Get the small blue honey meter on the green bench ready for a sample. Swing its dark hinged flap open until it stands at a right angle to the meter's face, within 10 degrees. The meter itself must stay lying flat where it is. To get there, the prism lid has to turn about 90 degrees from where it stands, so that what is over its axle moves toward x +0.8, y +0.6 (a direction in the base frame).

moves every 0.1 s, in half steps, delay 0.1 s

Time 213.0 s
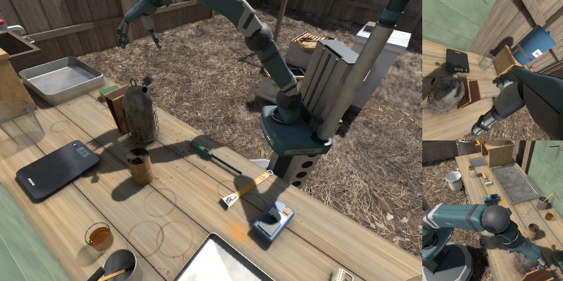C544 R445573439500600499401500487096t515488623i521606624m504606625e548568458

hold
R510498488501498503500
R526496469498494506500
R549494448498490511500
R563494434498486515500
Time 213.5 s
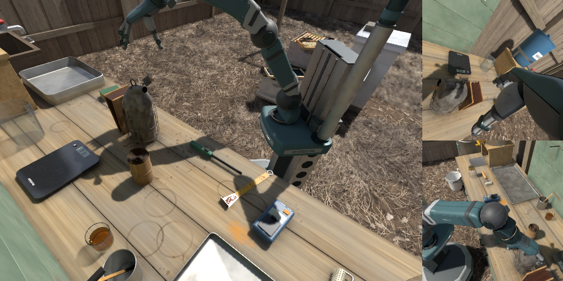C544 R450572434496600498401496483096t515488623i521606624m504606625e558562457

R571496424497482517500
R577498416497480517500
R581502414495480516500
R581504414495480516500
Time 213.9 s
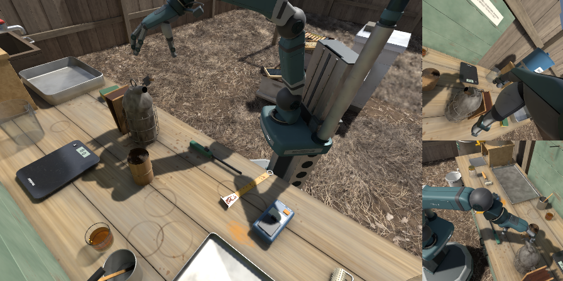C544 R465572417485599494406484471096t515488623i521606624m504606625e579553458

R581506414492478516500
R581508414492478516500
R582510415493476515500
R583512418491476514500
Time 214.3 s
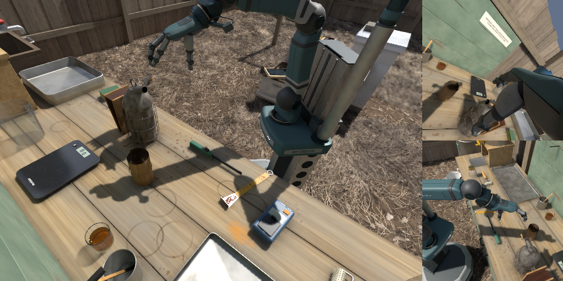C544 R480573401474596487414471457096t515488623i521606624m504606625e594551462

R583516418491476514500
R586518417489476514500
R585520419489476514500
R585522419490474512500
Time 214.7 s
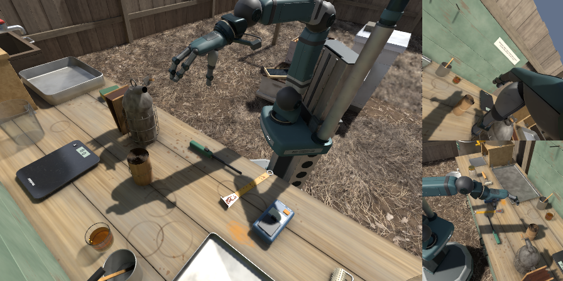C544 R495576386468592477425461447096t515488623i521606624m504606625e602551467

R584526420490474512500
R584528423488474511500
R586532424486476510500
R584534423486474510500
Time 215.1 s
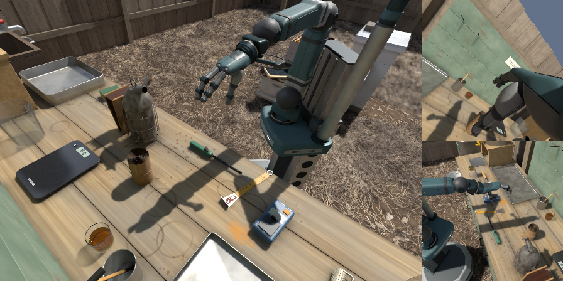C544 R511581371465587464439450439096t515488623i521606624m504606625e606551472

R584538423486474510500
R585540426486476510500
R583544429486476508500
R581548428486476508500
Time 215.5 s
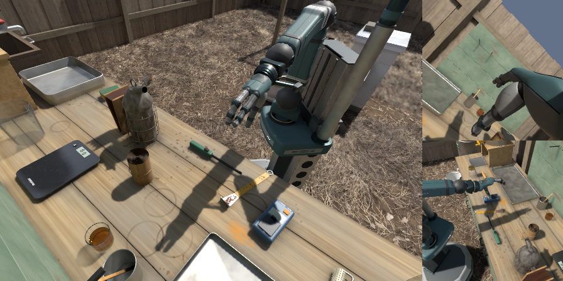C544 R528589356466580450454440435096t515488623i521606624m504606625e606551475

R580552430486478508500
R579556431483478508500
R576560432483478508500
R573566433484480506500
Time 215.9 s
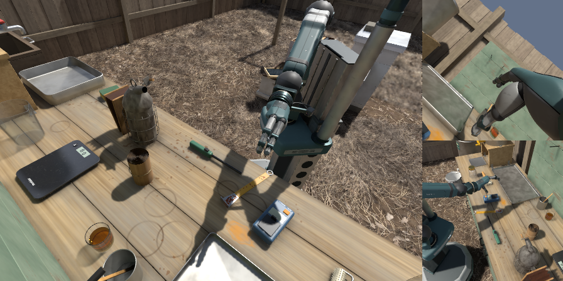C544 R544599342470572437469430436096t515488623i521606624m504606625e602551471

R568572437485482505500
R565578439484482506500
R553578446485486505500
R539576456488490504500
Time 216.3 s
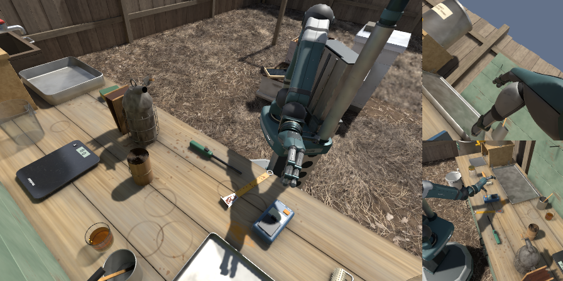C544 R557614329475563427480422440096t515488623i521606624m504606625e596551456

R525562468492494502500
R514548478494496501500
R506530487
hold
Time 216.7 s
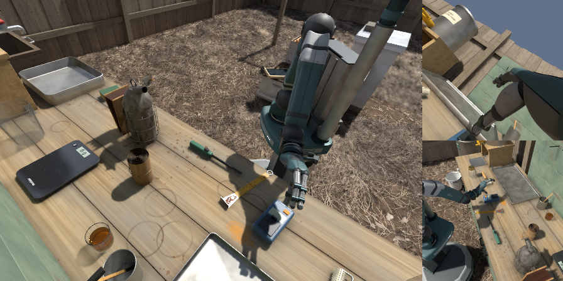C544 R561626323477559422484419444096t515488623i521606624m504606625e591555439

hold
hold
R500502500
R495514497
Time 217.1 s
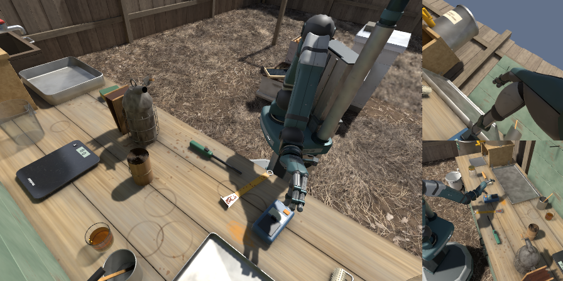C544 R561626323477558422484419444096t515488623i521606624m504606625e591555439

R488526493500502500500
R481534488
R478536486500504500500
R479526484
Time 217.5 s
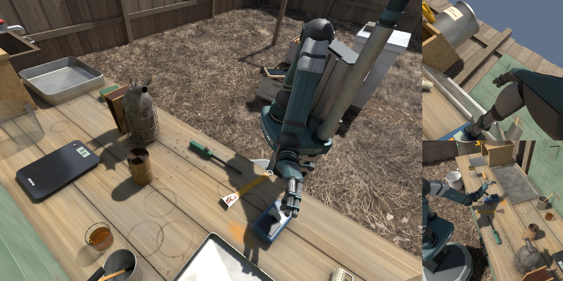C544 R559632321476559423483419444096t515488623i521606624m504606625e590557435

R481514485497502501500
R484506488497502501500
R486500489
R489492491
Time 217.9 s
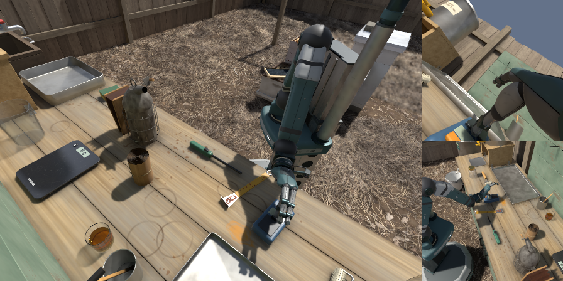C544 R555635317475558422482418445096t515488623i521606624m504606625e587560428

R493488496
R493482496500500500500
R493476493
R491474492500502500500
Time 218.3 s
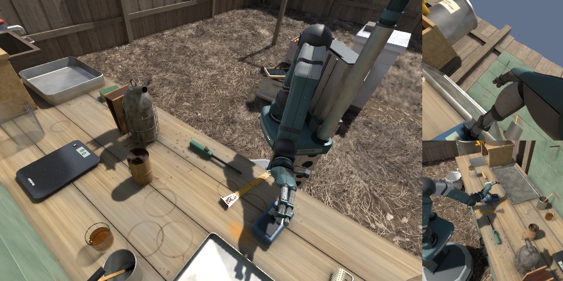C544 R553631316474558422482418445096t515488623i521606624m504606625e587559430

R489476491
R486480489
R487482487499502502500
R493490493
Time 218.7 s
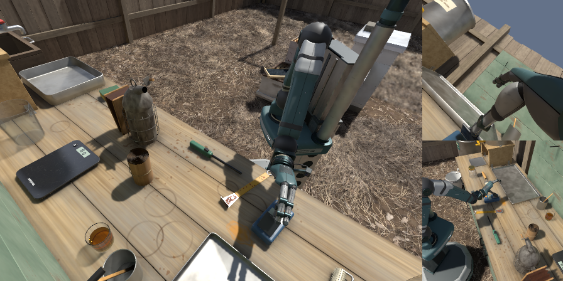C544 R551627314473558423481418446096t515488623i521606624m504606625e587558431

hold
hold
hold
R504498505
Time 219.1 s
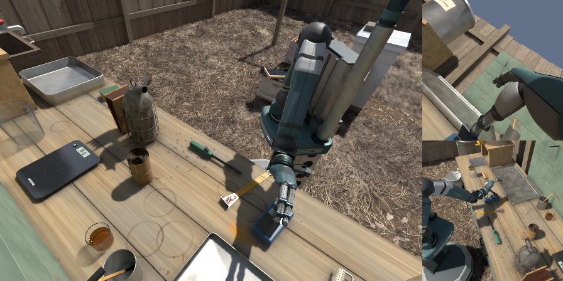C544 R550626314473557423481418446096t515488623i521606624m504606625e587558431

R510498511500498500500
R515512514
R515528514
R505532503
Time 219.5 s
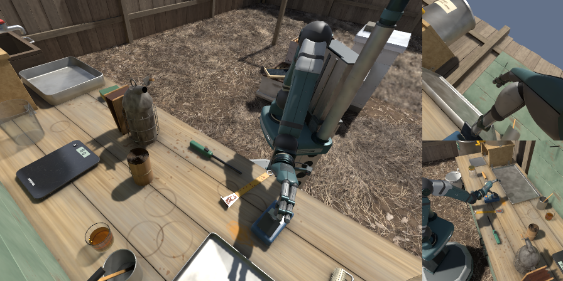C544 R553629316474557422482418446096t515488623i521606624m504606625e588558431

R492520490
R482504484500502500500
R478490482
R480482483498502499500
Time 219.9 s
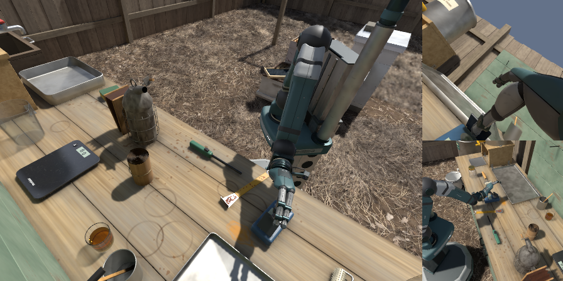C544 R551631314473557423481418446096t515488623i521606624m504606625e586560429

R480482483498502499500
R480486483
R484488485499502502500
R488492490
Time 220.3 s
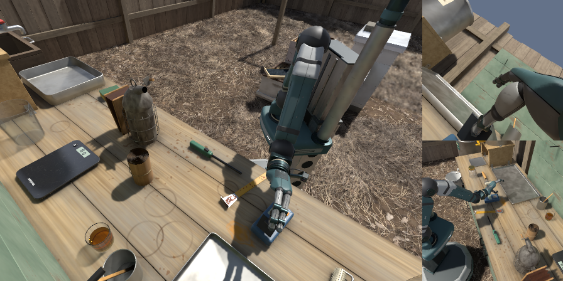C544 R546628310472557423480418447096t515488623i521606624m504606625e585561427

R491494492
hold
hold
hold
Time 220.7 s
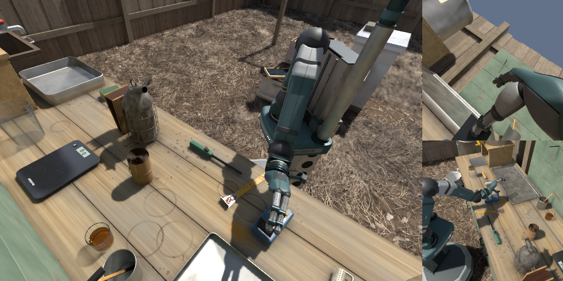C544 R545627309471557423480418447096t515488623i521606624m504606625e585561427

R511498512
R524494525501498498500
R539482539501496498500
R550470548503494499500
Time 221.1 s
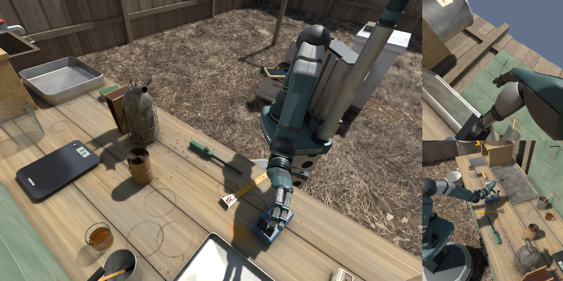C544 R548626312473557423481418446096t515488623i521606624m504606625e586560429

R557454552503494499500
R555444551503492499500
R544446542
R531456529503496499500
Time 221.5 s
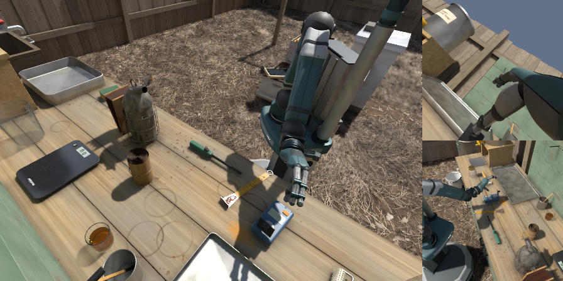C544 R560615323476558422483419444096t515488623i521606624m504606625e594553447

R519474515
R507490504500498500500
hold
hold
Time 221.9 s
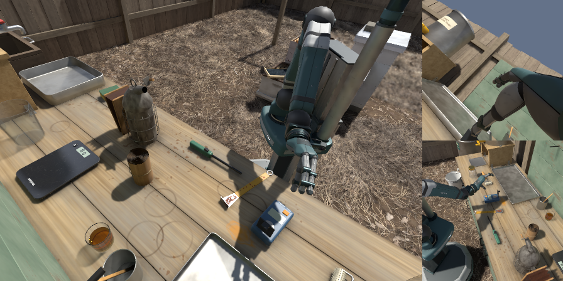C544 R562612325477559422484419444096t515488623i521606624m504606625e595552451

hold
hold
R500500500
hold
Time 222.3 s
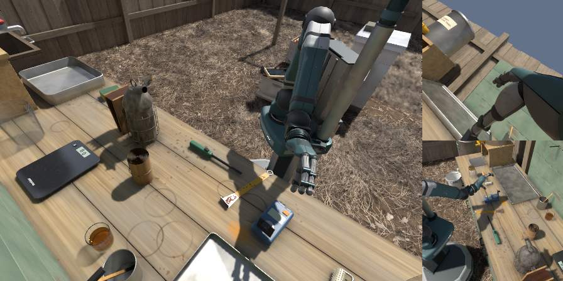C544 R562612325477559422484419444096t515488623i521606624m504606625e595552451

hold
hold
hold
hold
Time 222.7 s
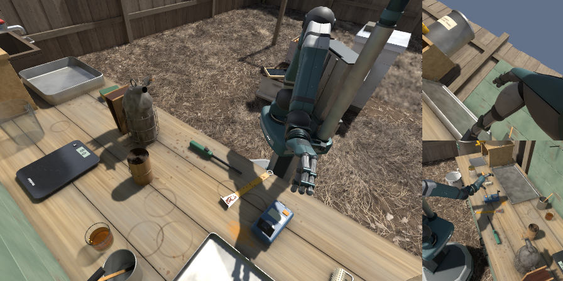C544 R562612325477559422484419444096t515488623i521606624m504606625e595552451

hold
hold
hold
hold
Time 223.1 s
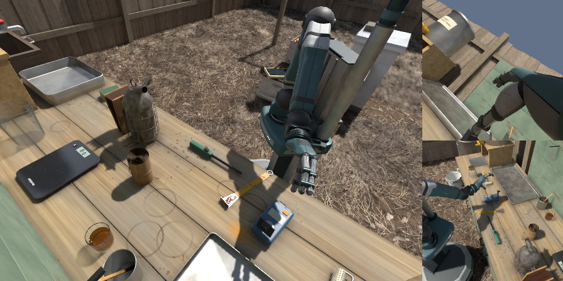C544 R562612325477559422484419444096t515488623i521606624m504606625e595552451

done
